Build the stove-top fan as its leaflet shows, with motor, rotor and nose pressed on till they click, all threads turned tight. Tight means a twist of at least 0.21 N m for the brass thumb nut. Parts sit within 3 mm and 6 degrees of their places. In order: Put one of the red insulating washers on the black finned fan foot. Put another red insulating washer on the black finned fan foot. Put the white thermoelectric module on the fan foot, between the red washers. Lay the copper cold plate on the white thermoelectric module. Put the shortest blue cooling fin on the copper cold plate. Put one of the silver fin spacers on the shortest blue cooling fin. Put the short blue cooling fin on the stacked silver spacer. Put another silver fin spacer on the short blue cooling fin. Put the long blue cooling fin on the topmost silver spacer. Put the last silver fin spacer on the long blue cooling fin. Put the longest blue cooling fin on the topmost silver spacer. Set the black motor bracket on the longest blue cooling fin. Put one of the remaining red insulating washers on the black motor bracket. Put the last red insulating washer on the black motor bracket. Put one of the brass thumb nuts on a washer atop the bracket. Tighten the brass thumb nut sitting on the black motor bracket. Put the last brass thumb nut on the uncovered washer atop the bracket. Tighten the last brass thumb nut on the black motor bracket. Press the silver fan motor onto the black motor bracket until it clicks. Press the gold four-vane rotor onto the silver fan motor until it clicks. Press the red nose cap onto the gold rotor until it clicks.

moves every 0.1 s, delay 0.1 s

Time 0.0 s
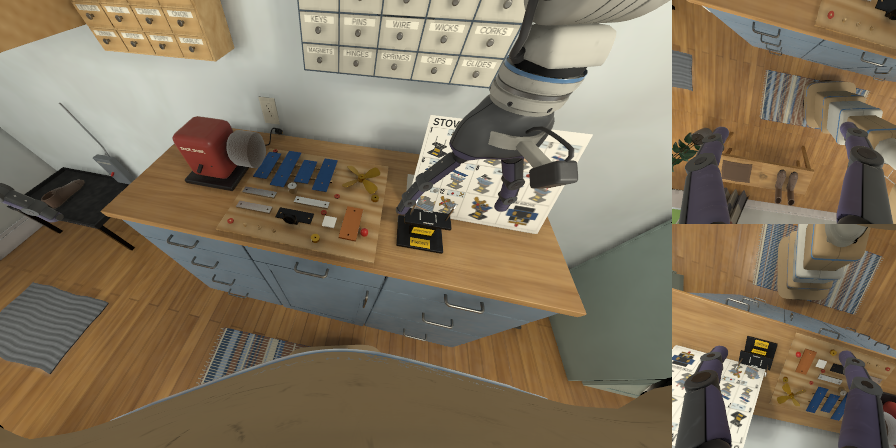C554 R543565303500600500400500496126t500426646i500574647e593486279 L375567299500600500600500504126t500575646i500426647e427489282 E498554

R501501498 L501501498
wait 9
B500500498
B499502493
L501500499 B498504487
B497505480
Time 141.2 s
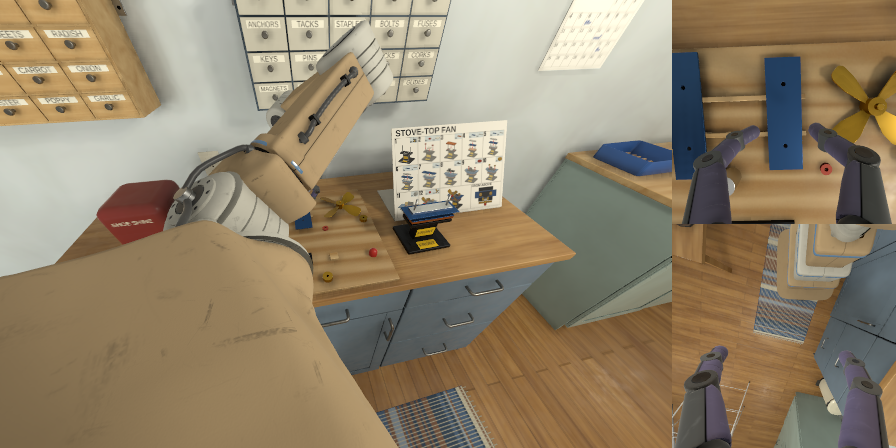C542 R582569217500600500457500590126t500426646i500574647e587498163 L469614401495597526598500520057t500537646i500464646e506518351 E565542

L500510502e495502504
L499519505500501499500e493509508
L498521505
L499519503500500500500
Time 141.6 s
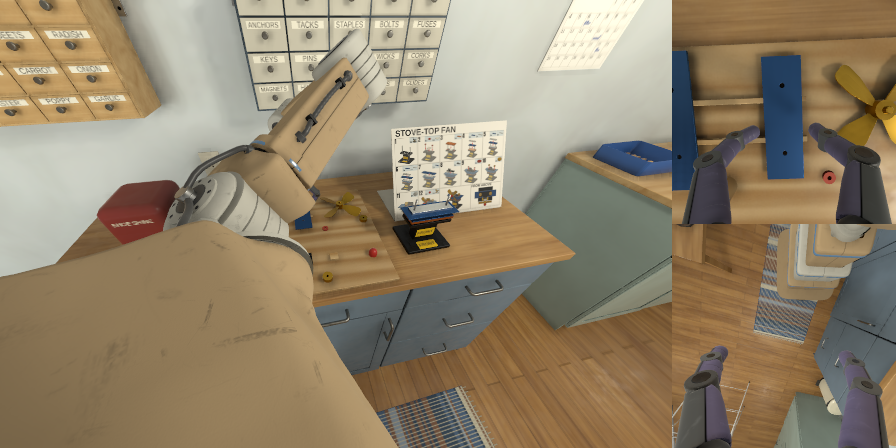C542 R582569217500600500457500590126t500426646i500574647e587498163 L469619403495597525598500519057t500537646i500464646e504520353 E565542

L500515501
L500509500
L499504499
hold
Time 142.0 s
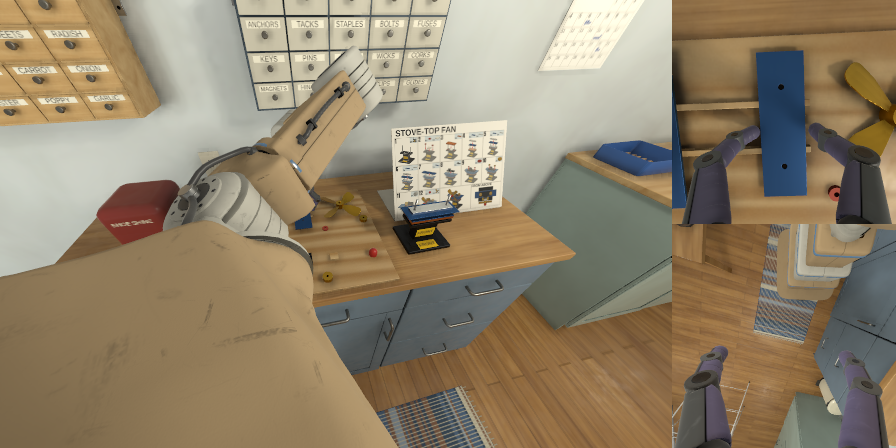C542 R582569217500600500457500590126t500426646i500574647e587498163 L469625404495597525598500519057t500537646i500464646e503525355 E565542

hold
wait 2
Lt500495500i500505500
hold
Lt500495500i500505500
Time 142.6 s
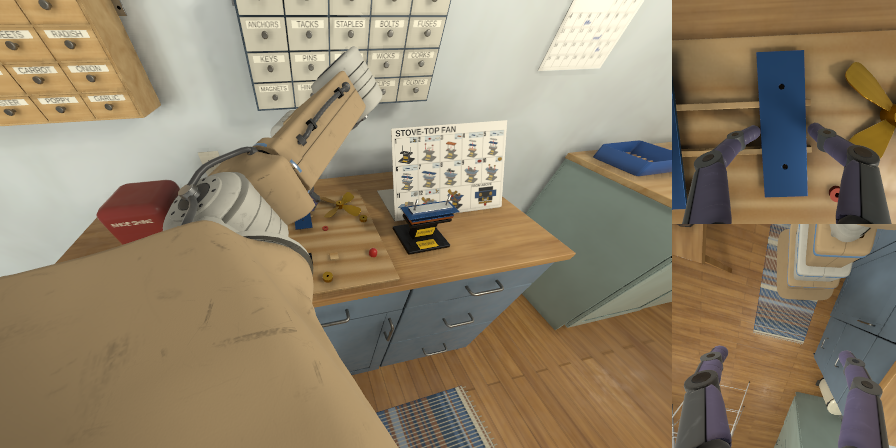C542 R582569217500600500457500590126t500426646i500574647e587498163 L469625404495597525598500519055t500536646i500464646e503525355 E565542

Lt500495500i500505500
L500501499t500494500i500499500
Lt500497499i500505499
Lt500493498i500511498
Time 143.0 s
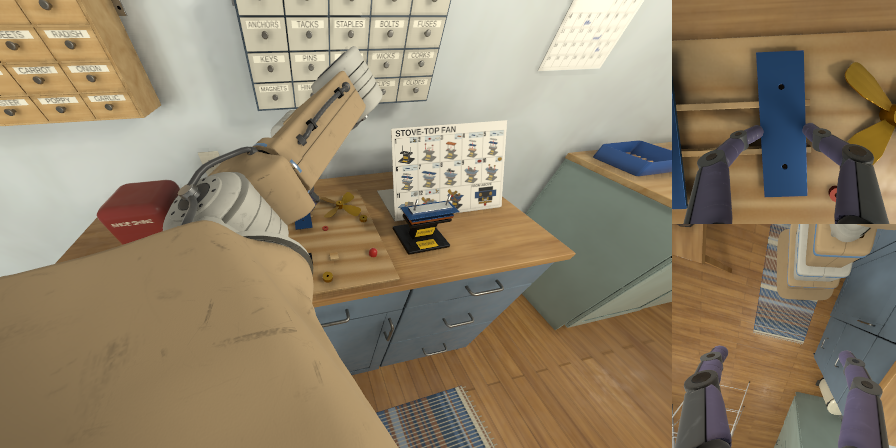C542 R582569217500600500457500590126t500426646i500574647e587498163 L469625404495597525598500519046t500530646i500467647e503525355 E565542

Lt500493498i500513498
Lt500493499i500512498
Lt500494499i500511498
L500499499t500493498i500513497
L500494499t500492498i500514497
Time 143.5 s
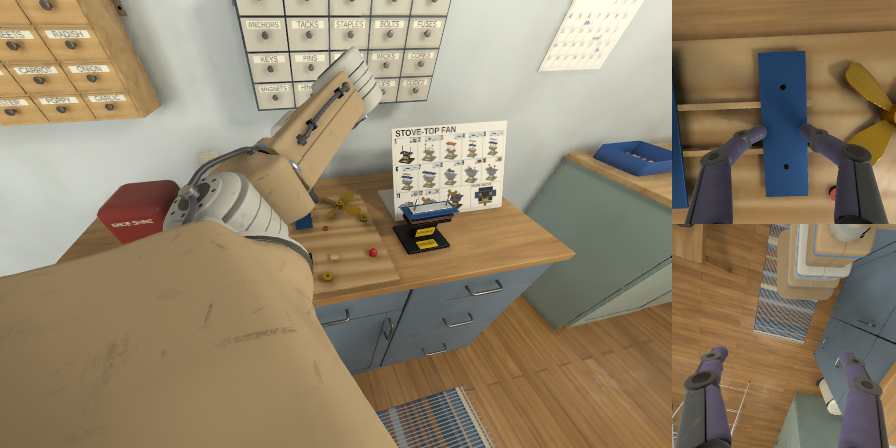C542 R582569217500600500457500590126t500426646i500574647e587498163 L469625404495597525598500519037t500526645i500472646e503525355 E565542

L501488498499502501500t500491497i500515496
L503483496497505502500t500493498i500511497
L514478492495511504500t500495499i500509498
L529472486493520506500t500494498i500510497
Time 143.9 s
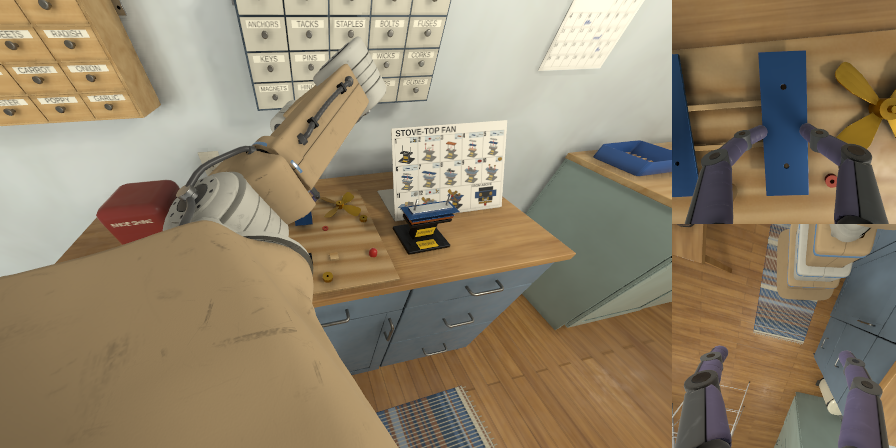C542 R582569217500600500457500590126t500426646i500574647e587498163 L470620403495597523599502516037t500527645i500473646e504522354 E565542

L543471480492526506500t500492498i500513497
L550473476492528504500t500490497i500515495e527481469
L555474475492529503500t500488497i500518495e524482468
L556476476493528501500t500487496i500520494e520484469
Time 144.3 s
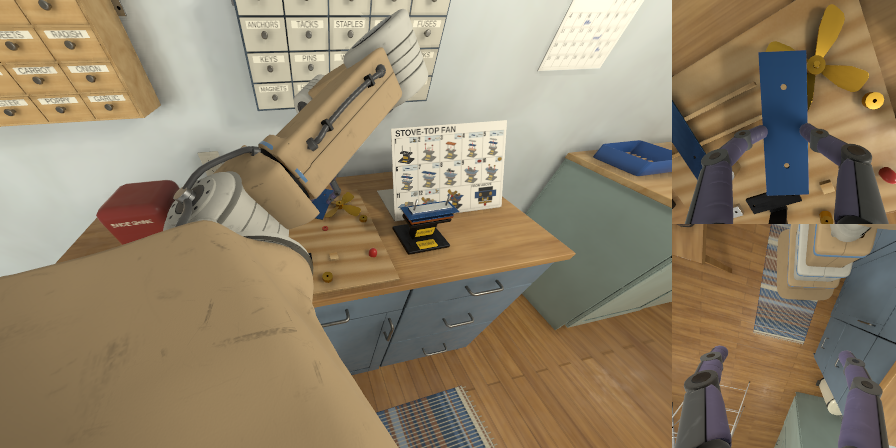C542 R582569217500600500457500591126t500426646i500574647e587498163 L490607395494599514596510475037t500527646i500473646e516515342 E565542

L558476478495527499500t500485495i500522492e516485470
L559476479496527498500e512485472
L560476480497526496500
L560477482499525495500
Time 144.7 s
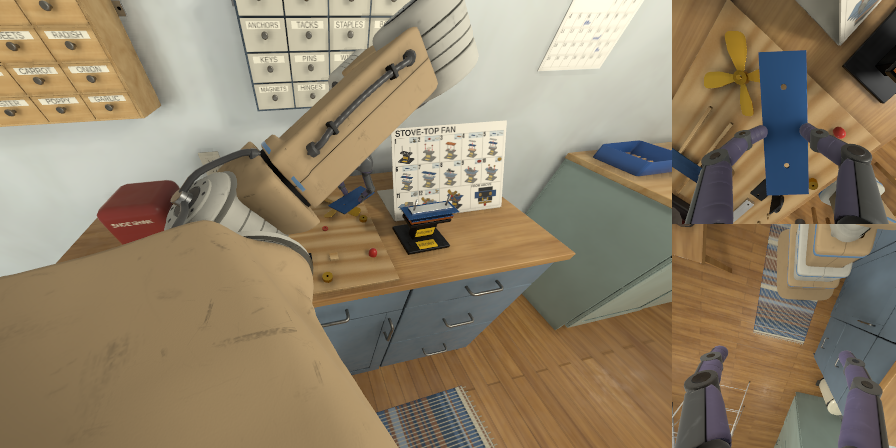C542 R582569217500600500457500590126t500426646i500574647e587498163 L515597386499600509578506438037t500527646i500473646e523509329 E565542

L560477484501525494500
L561478486502524493500
L560480487502522492500
L561481488503522491500
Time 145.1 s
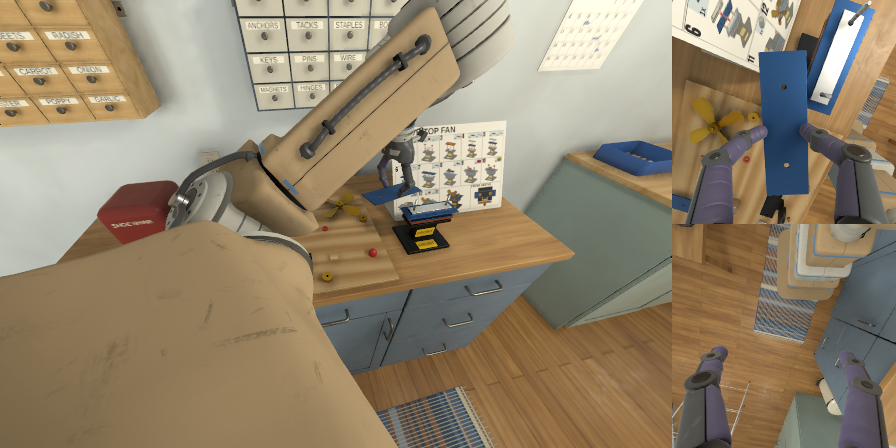C542 R582569217500600500457500590126t500426646i500574647e587498163 L539588381509599509555502417037t500527646i500473646e526506321 E565542

L553487490503520492500
L542497492501518493500
L527506495500513494500
L512510498499506496500
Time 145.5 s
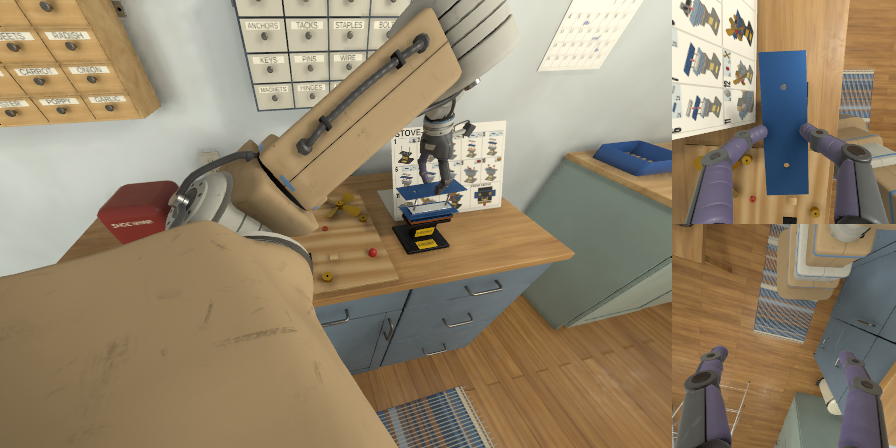C542 R582569217500600500457500590126t500426646i500574647e587498163 L564583376523597506525501403037t500527646i500473646e526506321 E565542

L502508500
L499504499500500499500
hold
hold
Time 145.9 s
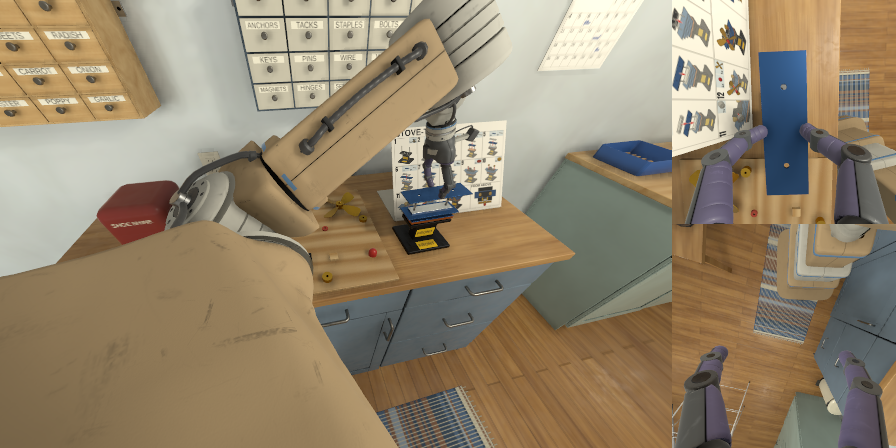C542 R581569217500600500457500590126t500426646i500574647e587498163 L566585376525597505522500402037t500527646i500473646e527508323 E565542

hold
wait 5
L498500498
hold
hold
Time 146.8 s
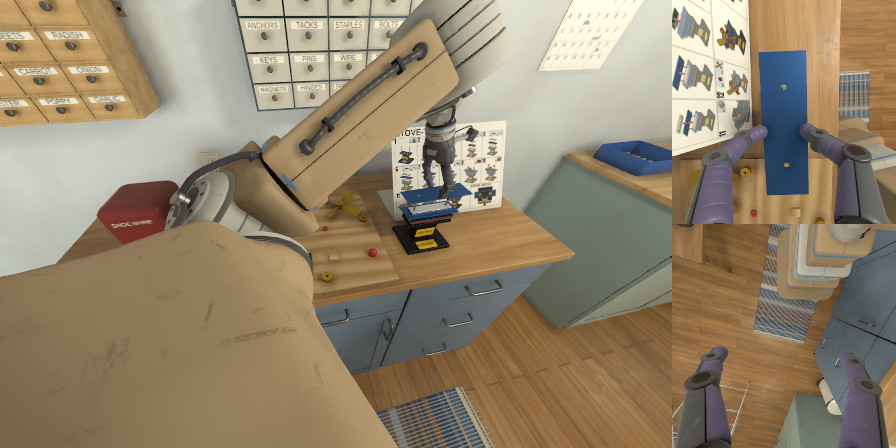C542 R581569217500600500457500590126t500426646i500574647e587498163 L566585376525597505522500403037t500527646i500473646e527508323 E565542

L498501499
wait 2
L499502499
L499504500
L498506501500500501500e498502505
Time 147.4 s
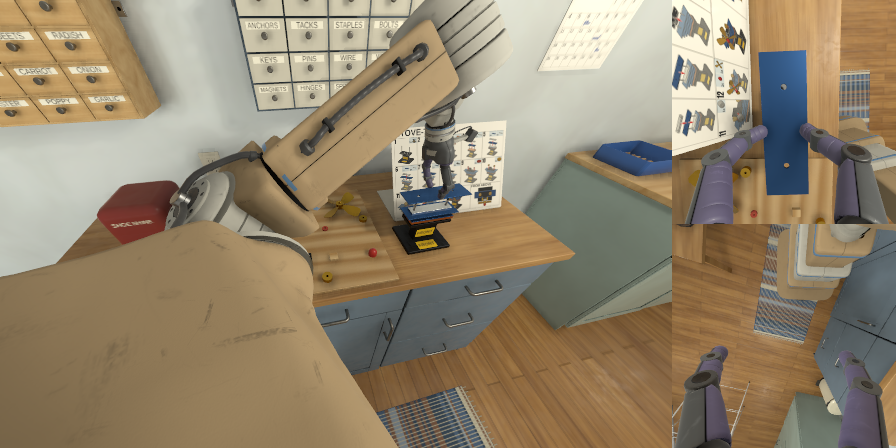C542 R582569217500600500457500590126t500426646i500574647e587498163 L566586376525597505522500402037t500527646i500473646e527509323 E565542

L498506501e498502505
L499505500e499502503
L499504499e500502502
L499504499e499501502
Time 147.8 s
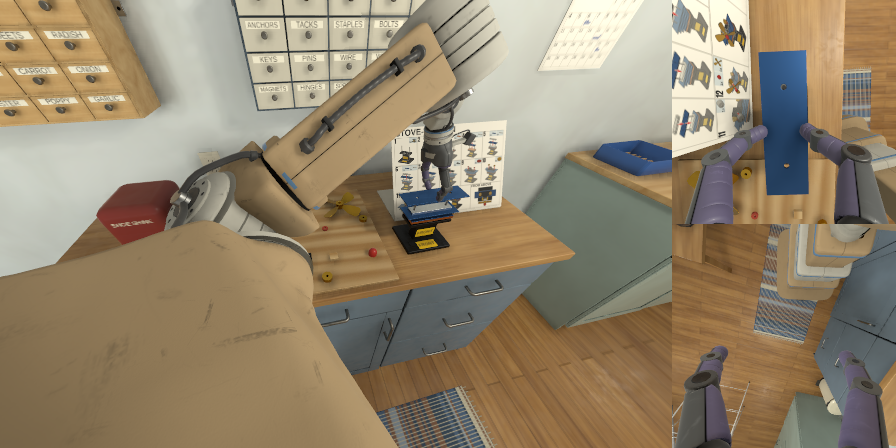C542 R581569217500600500457500590126t500426646i500574647e587498163 L565588377524597505522500402037t500527646i500473646e527509324 E565542

hold
L498501499500499500500
L498501498
L499502497501500500500
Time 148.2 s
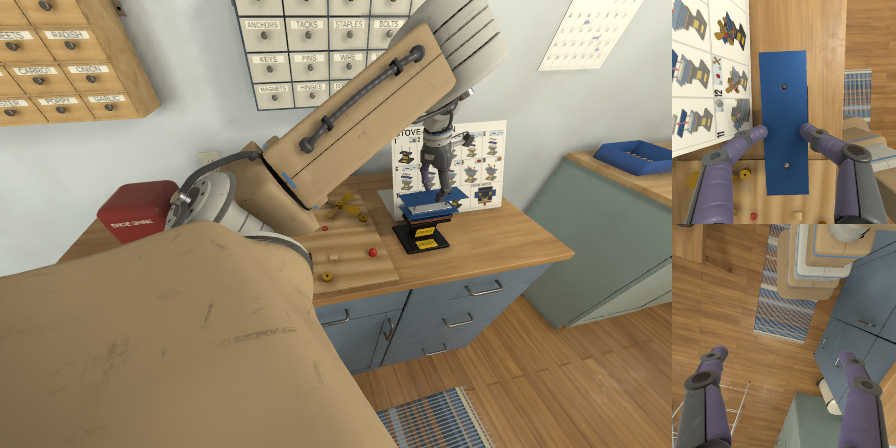C542 R581569217500600500457500590126t500426646i500574647e587498163 L565589377524597505523500403037t500527646i500473646e527509324 E565542

L499502497501501500500
L500501498
L500501499
L499501500499499500500
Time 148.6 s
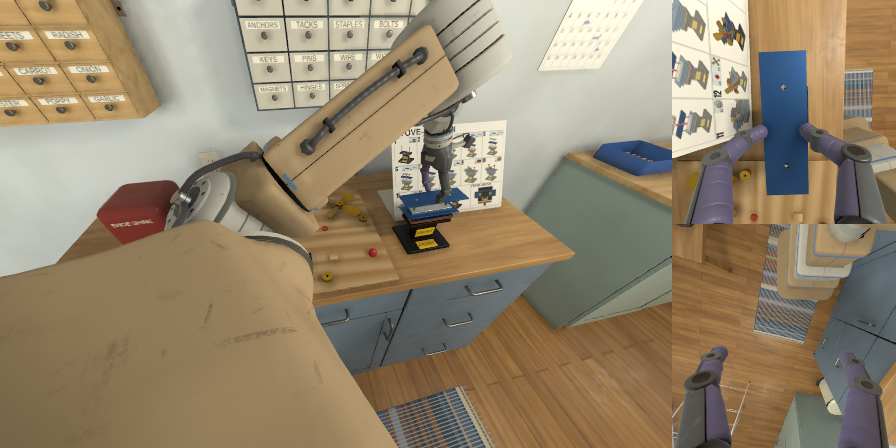C542 R581569217500600500457500590126t500426646i500574647e587498163 L566589377524597506522500402037t500527646i500473646e528510323 E565542

L498501500
L498501500500500500500
L498502499501501500500
L498502499
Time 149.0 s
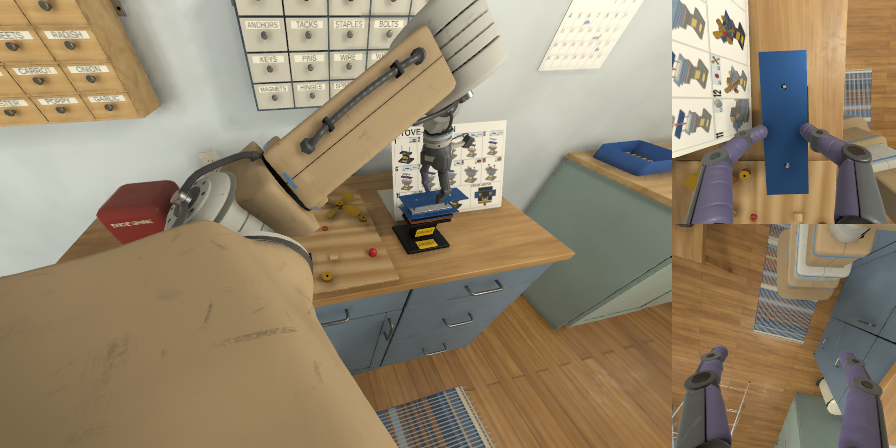C542 R581569217500600500457500590126t500426646i500574647e587498163 L565590377524597505522500403037t500527646i500473646e527510324 E565542

L499503498
hold
hold
hold
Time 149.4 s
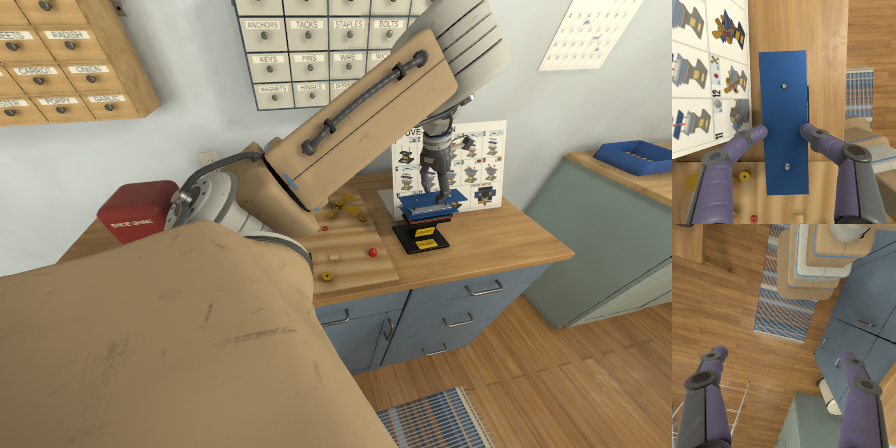C542 R581569217500600500457500590126t500426646i500574647e587498163 L565591377524597506522500403037t500527646i500473646e528510323 E565542

L499506498
L499512498
L499514499
L499512499
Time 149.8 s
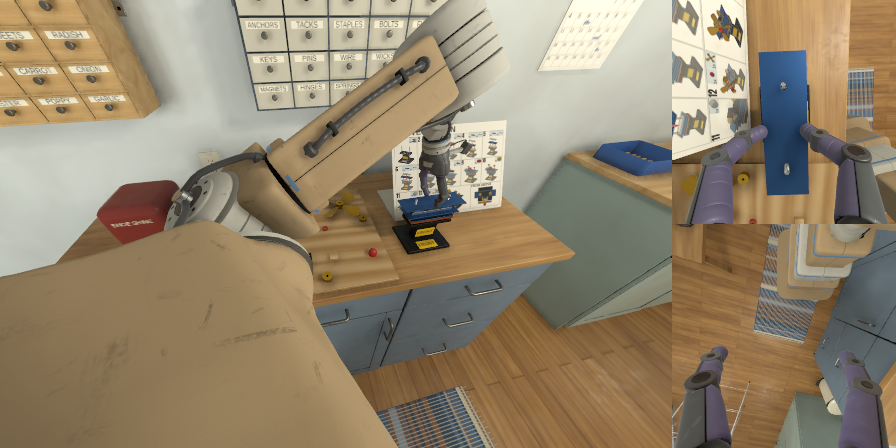C542 R582569217500600500457500590126t500426646i500574647e587498163 L565594377524597506522500402037t500527646i500473646e529512324 E565542

L498510499
L498507498
L499503498
L499501499
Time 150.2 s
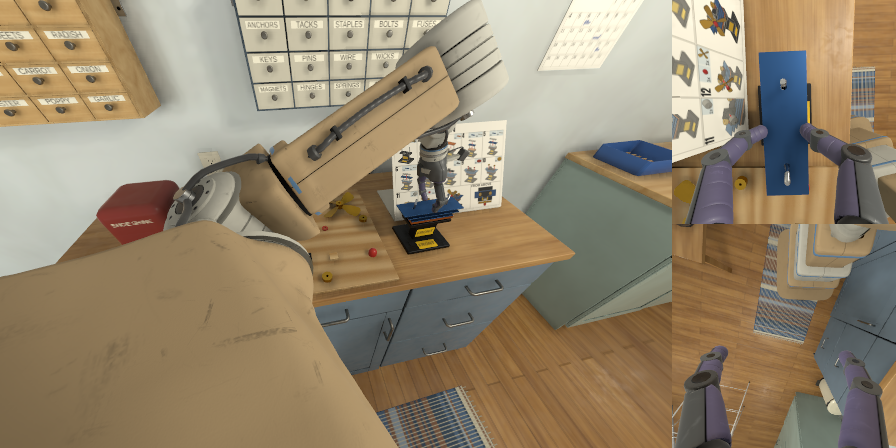C542 R581569217500600500457500590126t500426646i500574647e587498163 L565597377524597506522500402037t500527646i500473646e530514324 E565542

L499501499
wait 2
Lt500487496i500520494
L499500499t500495498i500509497
L499499499t500505500i500497500
L499497499500499500500t500508500i500492500
L498491499499498500500t500509501i500491501
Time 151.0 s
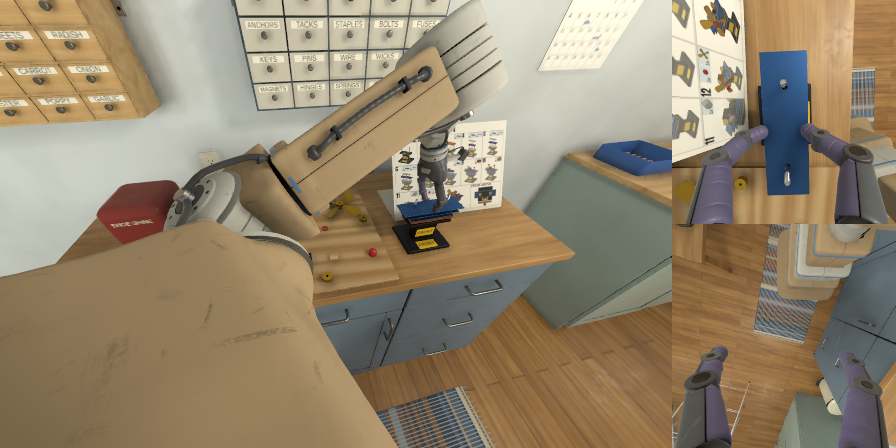C542 R582569217500600500457500590126t500426646i500574647e587498163 L565597377524597506522500402038t500528645i500474646e530514324 E565542

L495486498498497501500t500505501
L483482497495489502500t500501500i500498500
L468480496493480504500
L452486495492473505500
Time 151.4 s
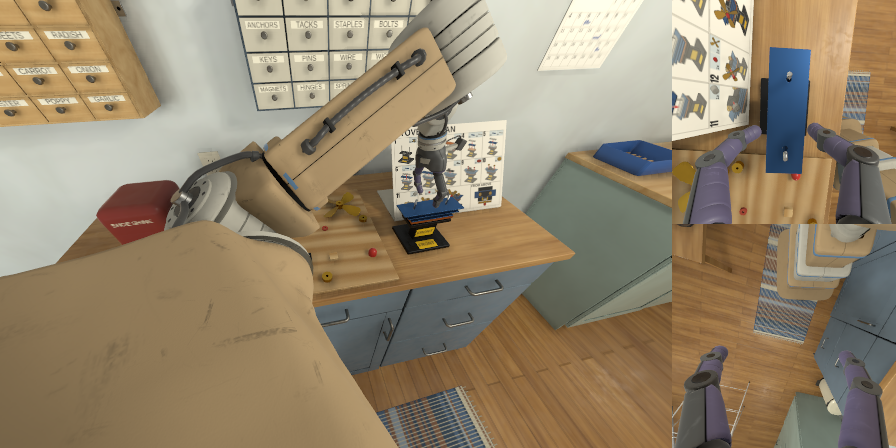C542 R581569217500600500457500590126t500426646i500574647e587498163 L562591377522597504531497405054t500536646i500465647e527510324 E565542

L441495493493469505500e490480493
L435502492494466505500
L434507492495465505500
L437513493495466505500
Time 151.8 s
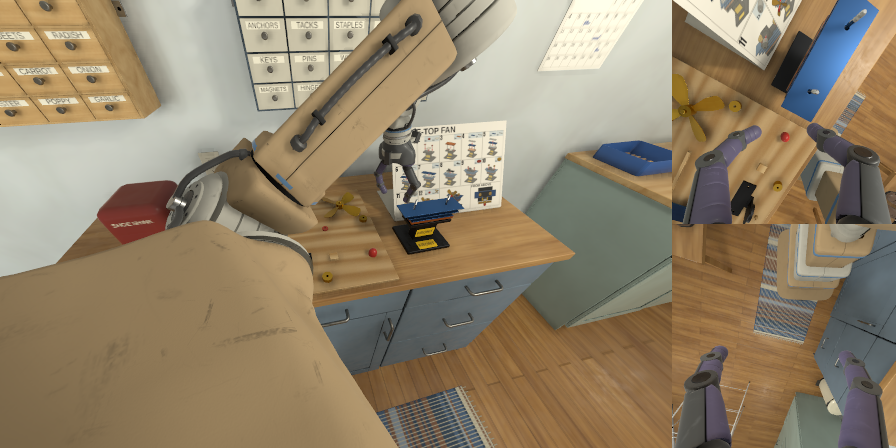C542 R582569217500600500457500590126t500426646i500574647e587498163 L535588374514599502574491433053t500535646i500466646e524502321 E565542

L438518494496466505500
L440523494497466505500
L442527495498467505500e496506515
L443527495499469505500e494508519
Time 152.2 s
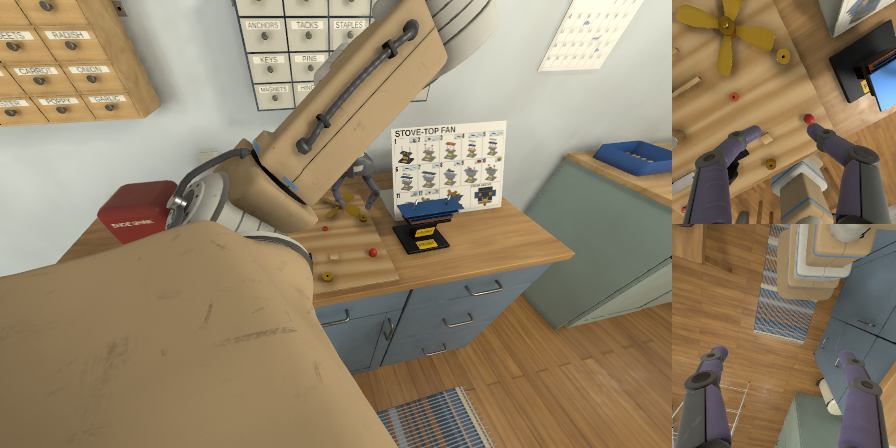C542 R582569217500600500457500590126t500426646i500574647e587498163 L509597372507600502597493479053t500535646i500466646e522502324 E565542

L449522495499474505500e493509519
L461515495499481505500e495507514
L475508497499489504500
L488503498
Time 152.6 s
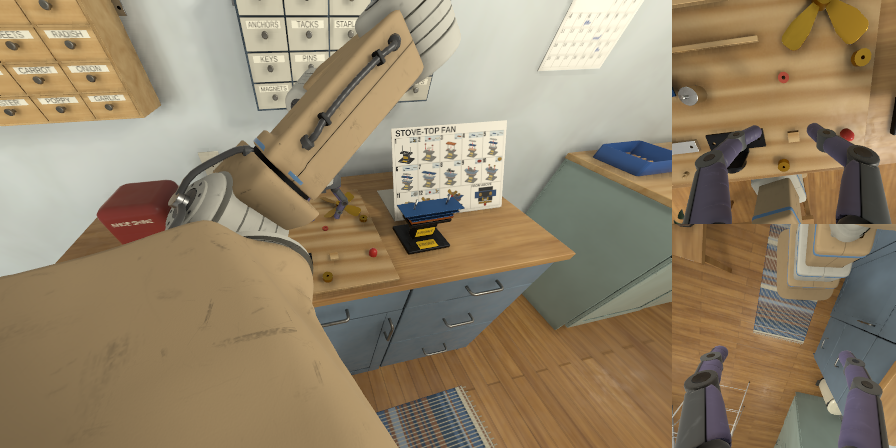C542 R582569217500600500457500590126t500426646i500574647e587498163 L490605370501600502599499513053t500535646i500466646e519506332 E565542

L496501498500499501500
hold
hold
hold
B505496503
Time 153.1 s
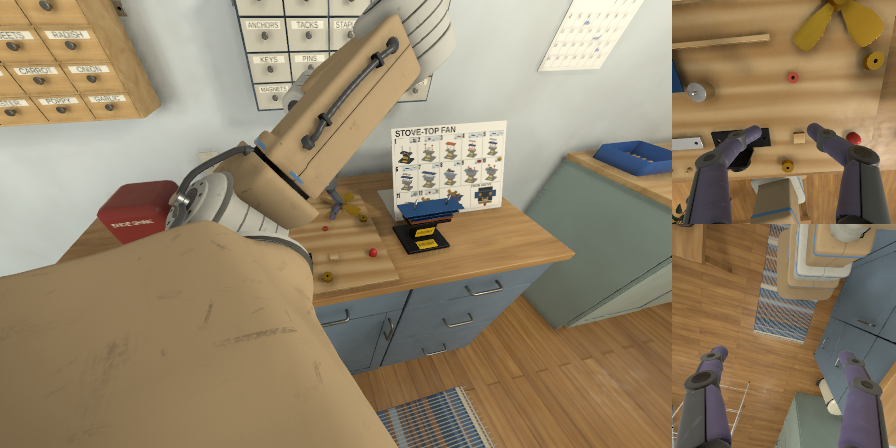C542 R582569217500600500457500590126t500426646i500574647e587498163 L488605370499600502599501515053t500535646i500466646e518506334 E565542

B514489508
B523481513
B530475517
B534471519
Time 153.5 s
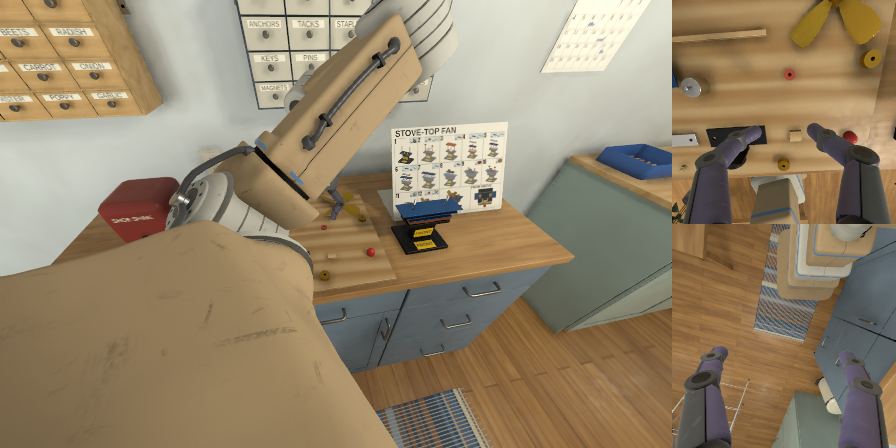C542 R583569217500600500457500590126t500426646i500574647e592498163 L489605370500600501599500515053t500535646i500466646e522506332 E565542

B538468521
L498501499 B538469521
B535472520
B530475517
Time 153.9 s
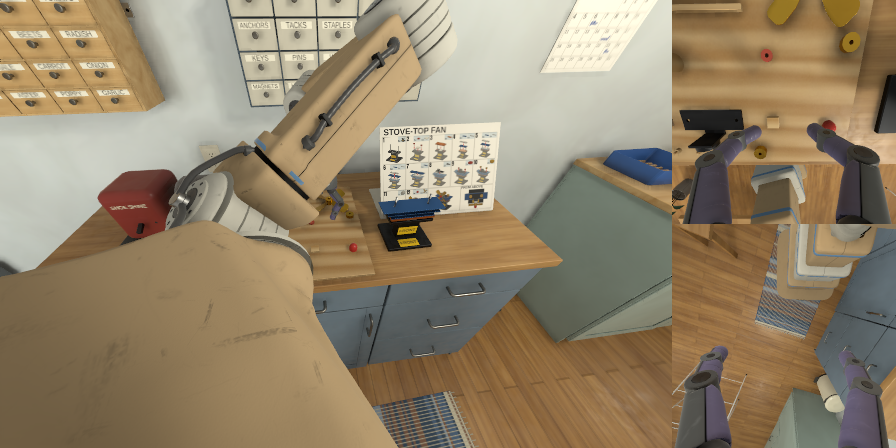C542 R582569217500600500458500591126t500426646i500574647e590498164 L488605370499600502599501515053t500535646i500466646e520506333 E565542

B521482512
B513489507
hold
hold
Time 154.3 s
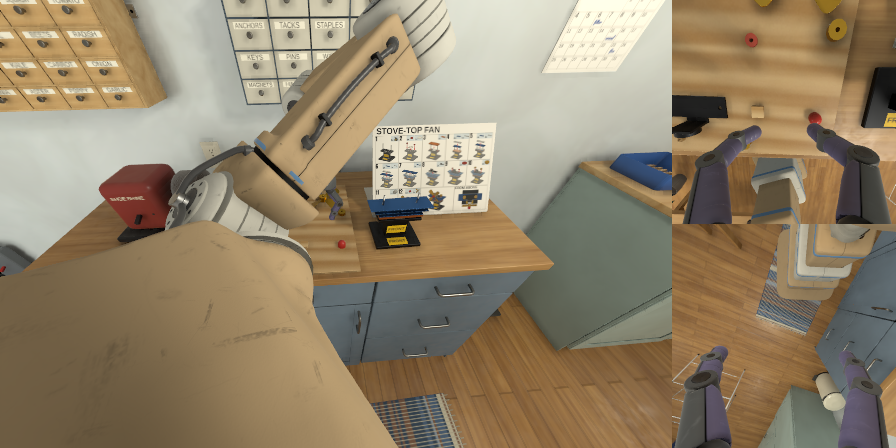C542 R581569217500600500457500590126t500426646i500574647e586498164 L487605370499600502599501515053t500535646i500466646e517506334 E565542

hold
hold
hold
hold
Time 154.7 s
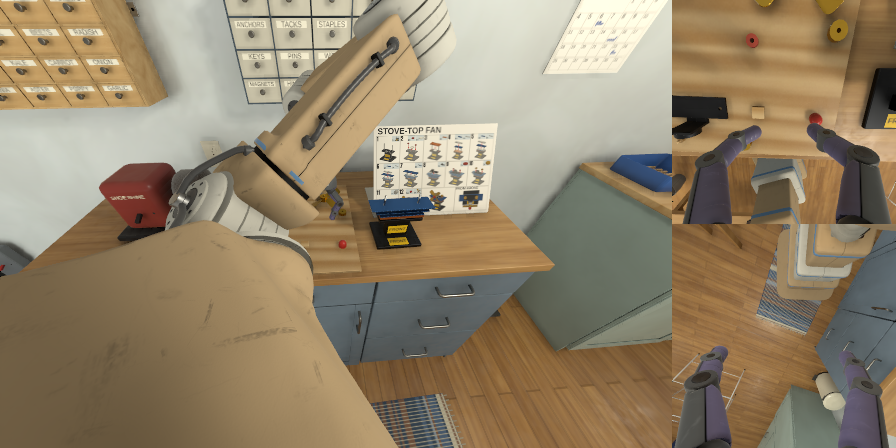C542 R582569217500600500457500590126t500426646i500574647e588498163 L488605370499600501599501515053t500535646i500466646e519506333 E565542

hold
hold
L493499498500494501500t500490500i500511500
L483499497500487502500t500498500i500504500
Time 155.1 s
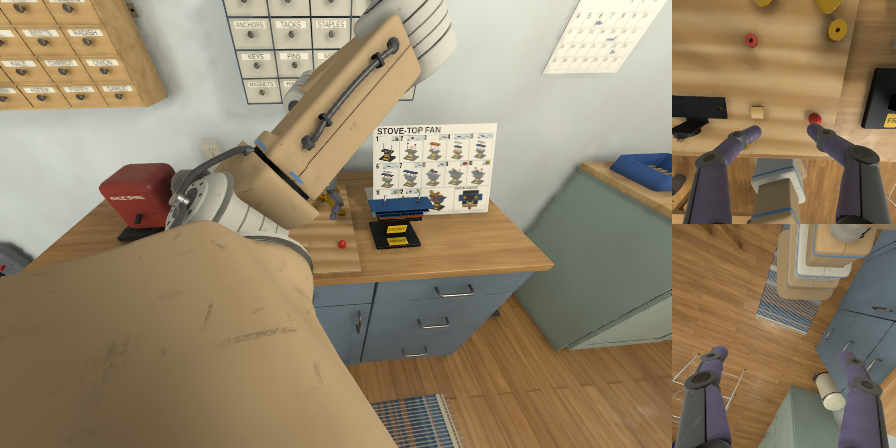C542 R582569217500600500457500590126t500426646i500574647e587498163 L488605370499600502599501515053t500535646i500466646e518506334 E565542

L464501496501478503500t500492499i500512498
L446504495502471504500t500495500i500505500
L436506494503467504500t500496500
L433507494503466504500t500496501i500502501
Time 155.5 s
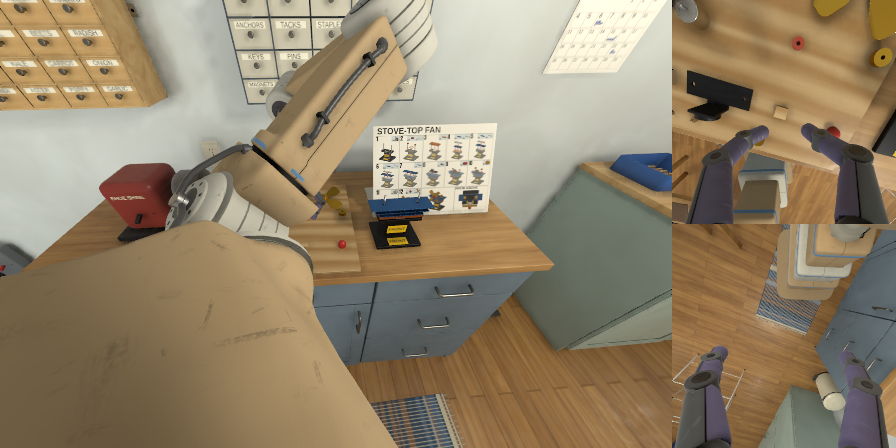C542 R582569217500600500457500590126t500426646i500574647e587498163 L473605369494600502589504545034t500527645i500476646e513507339 E565542

L432507493503466505500t500495499i500507498e463503526
L432506493504466506500t500498500i500501500
L433505493504466506500
L433506493504466507500
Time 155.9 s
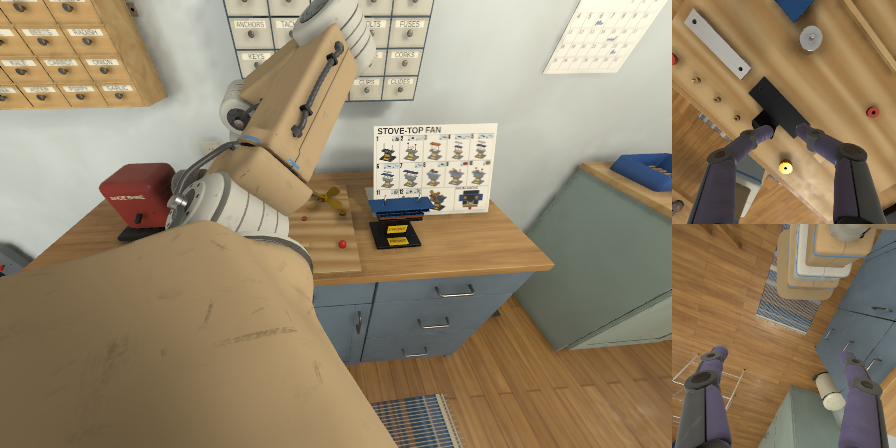C542 R582569217500600500457500590126t500426646i500574647e587498163 L448608367488599502561506579026t500522646i500480646e496509351 E565542

L436508493504466508500
L443511494505468508500
L461513496505476506500
L479514497504486503500
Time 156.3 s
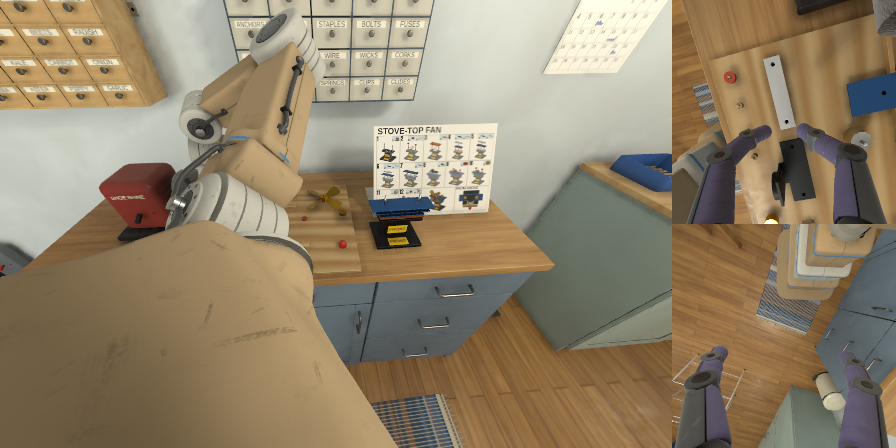C542 R582569217500600500457500590126t500426646i500574647e588498163 L416611364477597498506503600028t500523646i500478646e479515359 E565542

L491509498503493502500
L498503499
hold
hold
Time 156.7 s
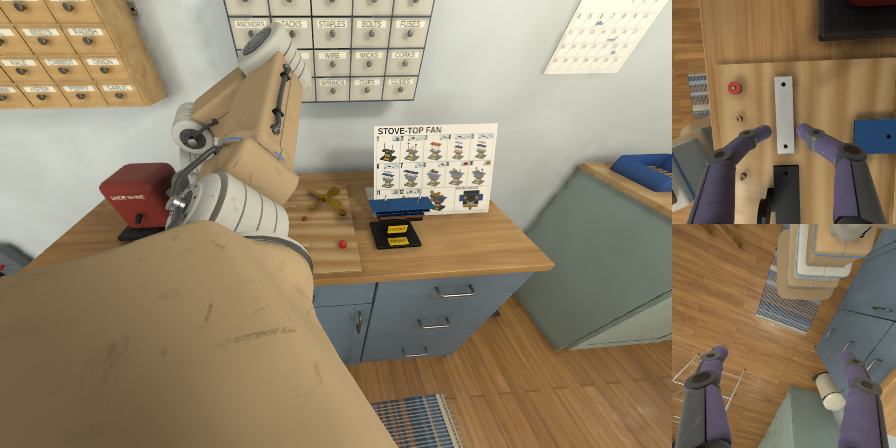C542 R582569217500600500457500591126t500426646i500574647e588498163 L411615363475597498493500600028t500523646i500478646e474518361 E565542

hold
hold
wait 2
L501501499
hold
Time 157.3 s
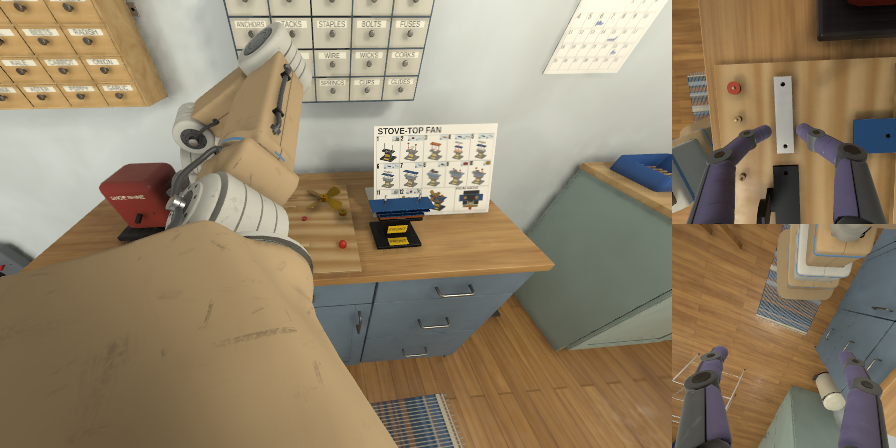C542 R582569217500600500457500590126t500426646i500574647e588498163 L411615363474597499493500600028t500523646i500478646e475518361 E565542

hold
hold
L496509499
L493518498499500500500
L493521498
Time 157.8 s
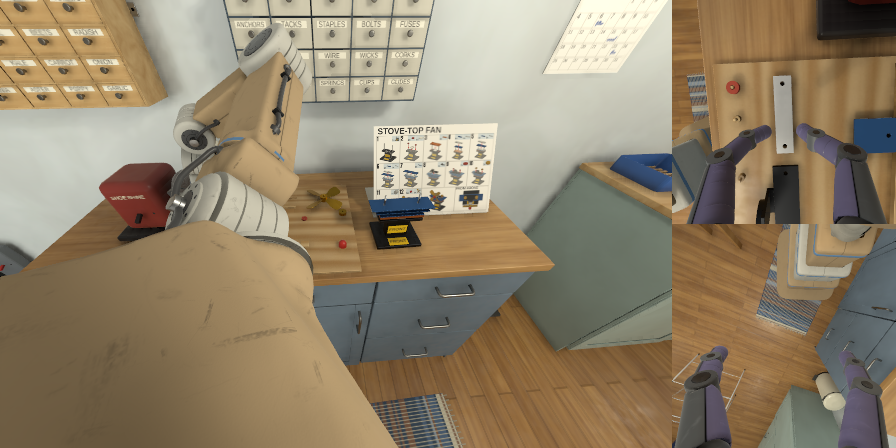C542 R582569217500600500457500590126t500426646i500574647e588498163 L411615363474597499493499600028t500523646i500478646e474519361 E565542

L496520499
L498515499
L499510498
L499505498
